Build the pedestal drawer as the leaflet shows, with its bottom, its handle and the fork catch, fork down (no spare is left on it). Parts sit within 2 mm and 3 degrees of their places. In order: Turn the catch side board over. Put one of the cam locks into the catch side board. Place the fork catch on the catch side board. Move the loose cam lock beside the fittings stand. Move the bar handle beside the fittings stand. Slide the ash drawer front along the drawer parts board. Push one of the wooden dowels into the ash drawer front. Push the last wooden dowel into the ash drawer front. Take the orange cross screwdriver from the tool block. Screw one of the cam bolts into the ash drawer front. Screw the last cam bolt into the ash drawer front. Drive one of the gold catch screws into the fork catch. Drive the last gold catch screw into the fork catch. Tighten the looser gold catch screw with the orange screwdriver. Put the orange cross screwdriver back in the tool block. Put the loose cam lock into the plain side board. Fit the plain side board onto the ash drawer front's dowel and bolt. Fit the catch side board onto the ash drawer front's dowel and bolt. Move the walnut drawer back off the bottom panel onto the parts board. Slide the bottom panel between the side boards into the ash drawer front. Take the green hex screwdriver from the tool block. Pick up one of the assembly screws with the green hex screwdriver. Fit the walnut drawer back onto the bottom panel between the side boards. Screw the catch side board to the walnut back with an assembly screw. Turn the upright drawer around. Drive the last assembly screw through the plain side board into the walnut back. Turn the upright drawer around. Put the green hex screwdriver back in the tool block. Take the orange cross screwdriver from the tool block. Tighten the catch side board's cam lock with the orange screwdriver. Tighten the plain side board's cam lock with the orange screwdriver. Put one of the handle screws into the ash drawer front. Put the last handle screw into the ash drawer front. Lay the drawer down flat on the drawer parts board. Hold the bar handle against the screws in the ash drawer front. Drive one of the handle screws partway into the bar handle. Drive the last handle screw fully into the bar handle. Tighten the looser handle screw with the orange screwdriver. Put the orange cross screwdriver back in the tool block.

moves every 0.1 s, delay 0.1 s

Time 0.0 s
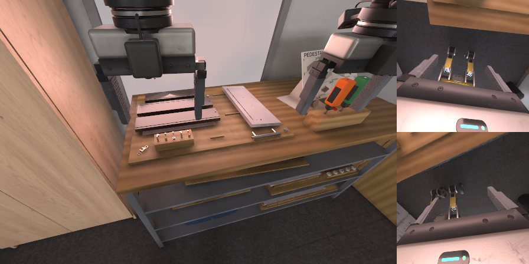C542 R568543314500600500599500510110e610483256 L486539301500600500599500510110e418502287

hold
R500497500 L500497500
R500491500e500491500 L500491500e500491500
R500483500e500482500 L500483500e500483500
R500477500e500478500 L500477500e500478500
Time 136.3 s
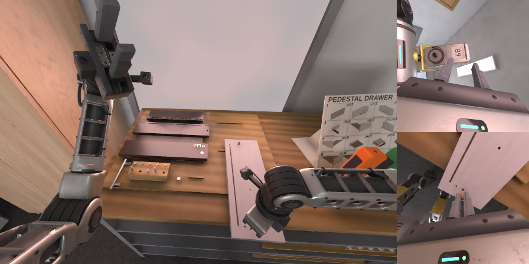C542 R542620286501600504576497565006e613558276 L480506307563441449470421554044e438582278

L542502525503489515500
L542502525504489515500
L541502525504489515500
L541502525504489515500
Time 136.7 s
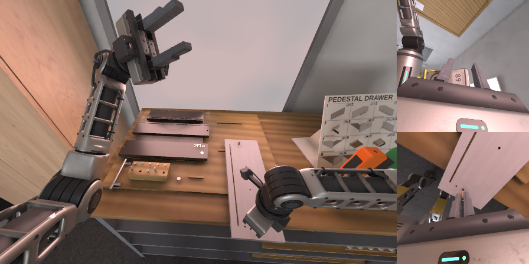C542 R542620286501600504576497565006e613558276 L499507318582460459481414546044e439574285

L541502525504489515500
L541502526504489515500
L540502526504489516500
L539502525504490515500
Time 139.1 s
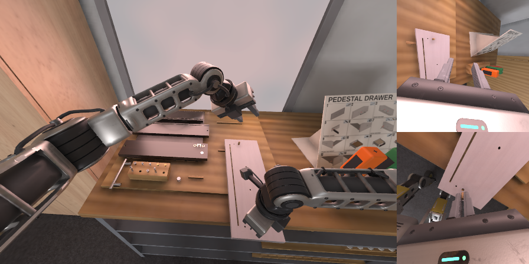C542 R542620286501600504576497565006e613558276 L543574349565570530576441473044e446550297

L499537502513504512500e504512496
L498538502514504512500
L498538502514504511500
L498534502512503510500
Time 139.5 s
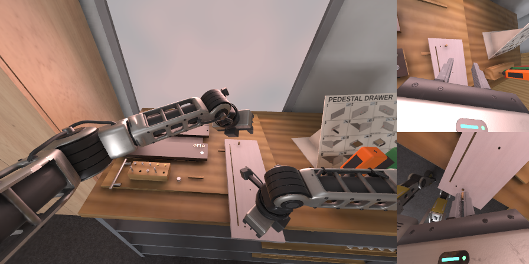C542 R542620286501600504576497565006e613558276 L542590350554573542583463458044e447554295

L499521501507502507500
hold
hold
hold
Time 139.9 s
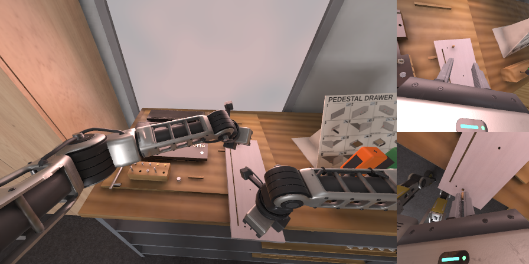C542 R542620286500600504576497565006e613558276 L541600350548573549584477451044e449557294

L499515501506501505500
L499532502512503509500
L499539502512503510500
L499539501509503508500
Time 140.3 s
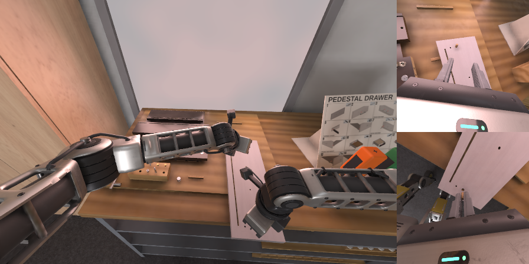C542 R542620286501600504576497565006e613558276 L541611351542571557584493446044e452561293

L499536500506502505500
L499531500
L500522500
L500515500
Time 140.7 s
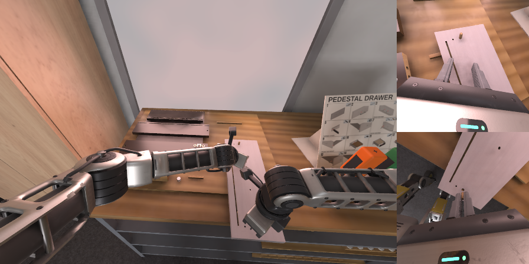C542 R542620286501600504576497565006e613558276 L541624351540570560583500445044e455565290

L499511500
L499513500
R500501502
hold
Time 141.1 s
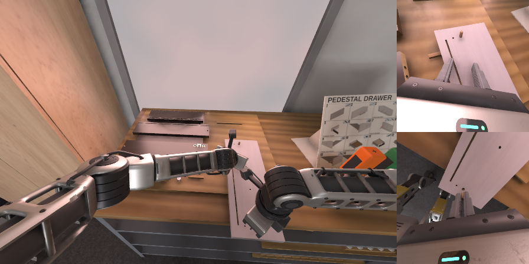C541 R542620287501600504576497565006e613559277 L541624352540568561583501444044e456567290

hold
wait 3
R501500503
hold
hold
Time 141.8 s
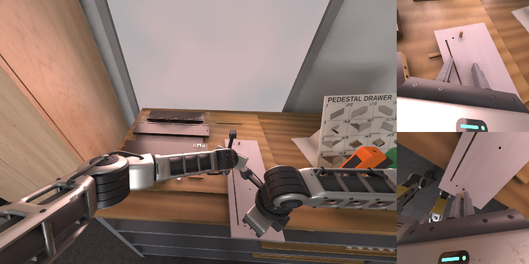C541 R542620287501600504576497565006e613559277 L541624352540568562583502445044e456567290

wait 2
R501503501
R501505501
R500508502
R500510502
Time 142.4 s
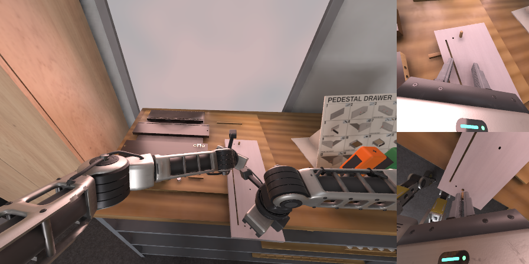C541 R542620287501600504576497565006e613559277 L541624352540568562583502445044e456567290

R501508501
R501505501e500498501
R500504502
R500504502
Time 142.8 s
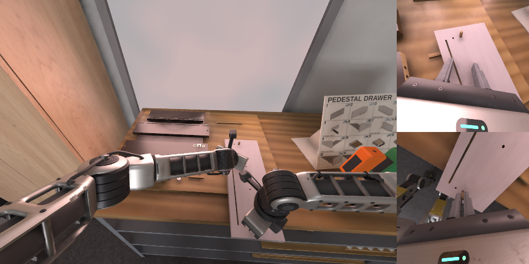C541 R542624287501600504576497565006e613559277 L541624352540568562583502445044e456567290

hold
R501502501
R501502501
R501502502
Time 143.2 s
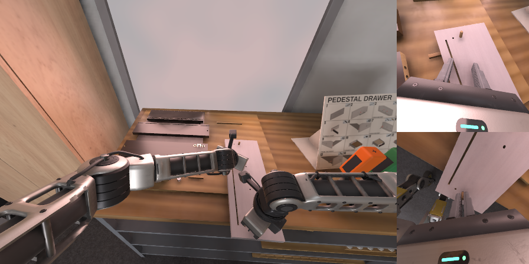C541 R542625287501600504576497565006e613560277 L541624352540568562583502445044e456567290

R500503502
hold
R501502501
R501504501
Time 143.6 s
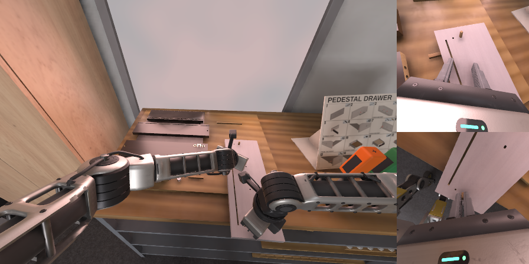C541 R542625288501600504576497565006e613560277 L541624352540568562583502445044e456567290

hold
hold
hold
hold
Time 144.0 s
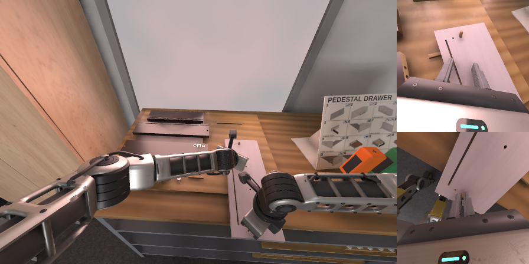C541 R542626287501600504576497565006e613560277 L541624352540568562583502445044e456567290

R500502501
R500503501
R500504501
R501504500
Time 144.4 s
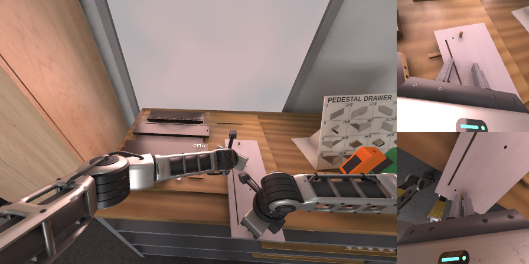C541 R542626288500600504576497565006e613560277 L541624352540568562583502445044e456567290

R500505501
R501503500499500500510
R501501500
hold
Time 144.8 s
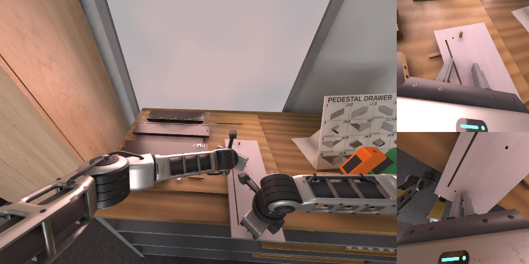C542 R542627288500600504576497565016e613560276 L541624352540568562583501445044e456567290

hold
hold
R500498501
R500495501
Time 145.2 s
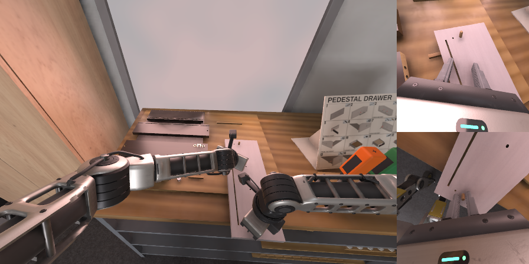C542 R542627287501600504576497565016e613560276 L541624352540568562583502445044e456567290

R500491501
R500489501
R500490501
R500494501
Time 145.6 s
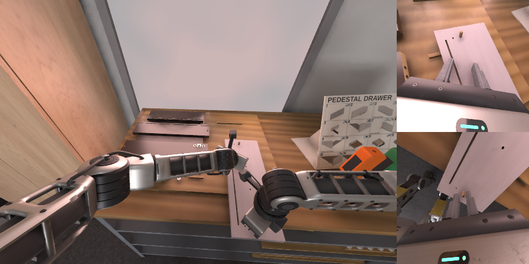C541 R542622287500600504576497565016e613559277 L541624352540568562583501445044e456567290

R500497501
hold
hold
R500501502500500500484
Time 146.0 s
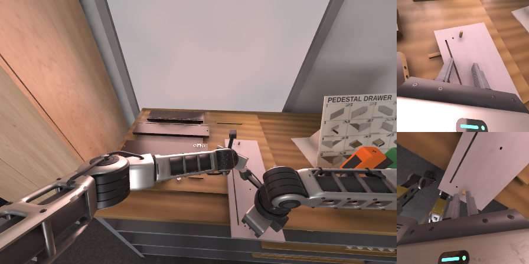C542 R542621287501600504576497565016e613559277 L541624352540568562583501445044e456567290

hold
R501501501
hold
hold
R500503502
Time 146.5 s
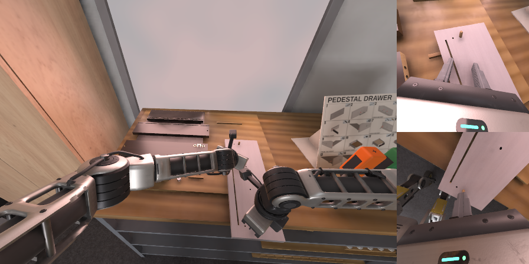C541 R542621287501600504576497565000e613559277 L541624352540568562583501445044e456567290

R500505502
R501507501
R501508501
R501509502
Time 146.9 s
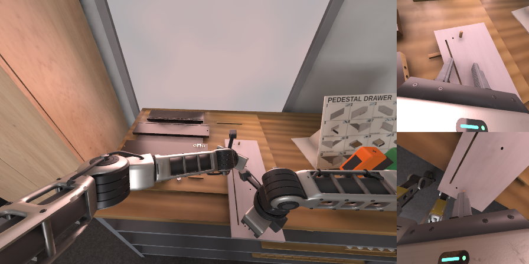C542 R542623287501600504576497565000e613559277 L541624352540568562583501445044e456567290

R500511502
R501512502
R502513501
hold
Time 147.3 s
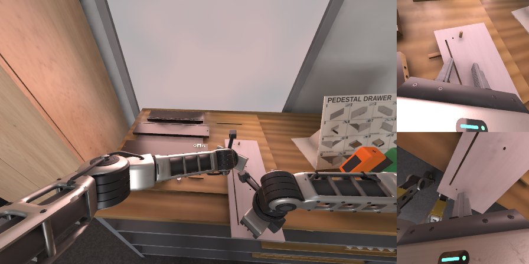C541 R542624288501600504576497565000e612560277 L541624352540568562583501444044e457567290

hold
R501513501
hold
hold
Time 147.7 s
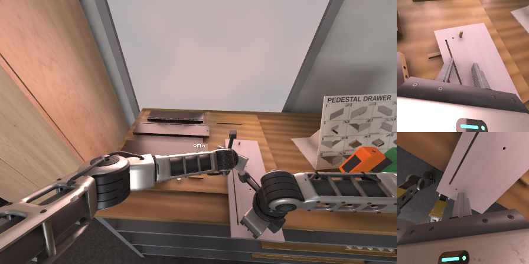C541 R541624288501600505576496565000e612560277 L542624352540568562583501444044e457567290

hold
L498513501
hold
R503511500 L498511501
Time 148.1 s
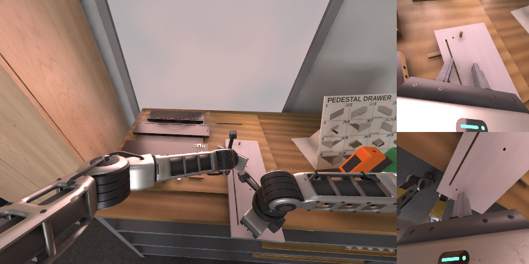C541 R541624288500600505576496565000e612560277 L542624352541568562583501444044e457567290

R503505501 L498505501
R503497501 L498496501
R502486500 L500483501e495493504
R500477499 L501473500499500500500
